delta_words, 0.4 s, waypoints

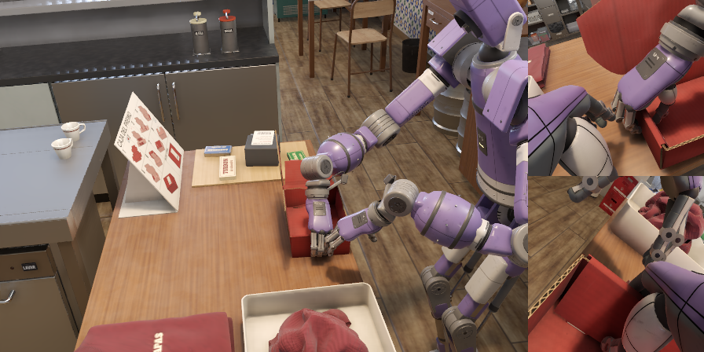R 109 922 1134, -7 100 2, 3 2 -100, 24, tips 15 30 123, 21 69 124, 4 69 125, -12 77 121. L 180 855 1068, 4 93 36, 100 -6 6, 96, tips 15 12 123, 21 -106 124, 4 -106 125, -12 -107 122. Base. Camera 1764, -3 52 86, 100 6 0

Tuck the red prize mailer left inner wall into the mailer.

R down 1 away 1 tipaway 0 close 16t502516496i500491498m500492498r500496500 L right 35 down 10 away 15 tipnear 13 cw 13 tipright 2t500499500m500500500 B500500500
